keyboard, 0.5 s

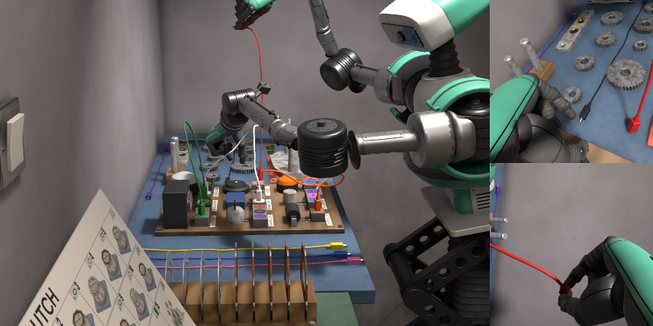R -10 198 1895, -50 72 48, -69 0 -72, 0, tips 15 36 124, 16 59 125, 6 45 63, -10 43 56, -22 42 51. L -31 511 1719, 26 93 27, 71 0 -70, 16, tips 15 -25 124, 15 -69 125, 6 -43 74, -10 -40 66, -21 -39 59. Base. Camera 591, 0 29 96, 100 2 0

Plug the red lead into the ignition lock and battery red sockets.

R> a10 r13 s52 k1 q7 x1 thumb -1 -7 3 index -1 7 2 middle 0 0 1 ring 0 -1 2 little 1 -1 1 L> a1 f9
